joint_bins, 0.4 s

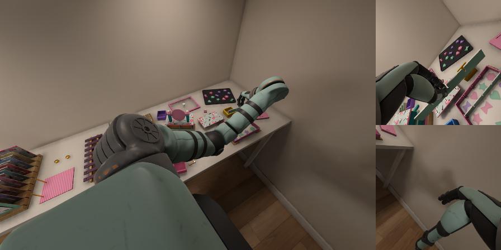R joints 46 65 -40 140 83 -113 110, 398 -201 236, 0 0 -100, 100 0 0, 81, tips 13 -10 103, 18 89 104, 3 90 105. L joints 48 5 9 80 12 -140 112, 564 321 199, -1 10 -99, -26 -96 -10, 0, tips 13 -34 104, 17 -44 105, 3 -44 105. Torso joints 310. Base. Head 55 47. Camera 71 64 636, 34 56 -75, 82 -57 -5

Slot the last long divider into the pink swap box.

128 128 128 128 128 128 128 255 128 128 128 128 128 128 128 128 128 132 121 116 77 107 162 159 0 128 128 128 128 128 128 128 128 128 128 128 128 128 128 128
